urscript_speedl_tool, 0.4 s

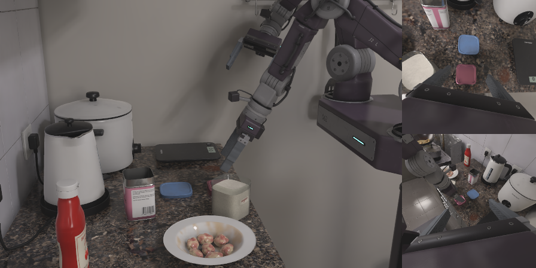R 143 226 1357, -46 67 -59, -88 -28 38, 110. L 70 442 1161, -49 87 6, 7 -3 100, 100. Camera 539, 0 30 95, 100 0 0

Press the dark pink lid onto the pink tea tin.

speedl(in_tool([0.000, 0.000, 0.000, 0.00, 0.00, 0.00]), a=5) # right
rq_move(0) # right
speedl(in_tool([-0.035, 0.001, 0.067, 0.26, 0.06, -0.33]), a=5) # left
rq_move(23) # left
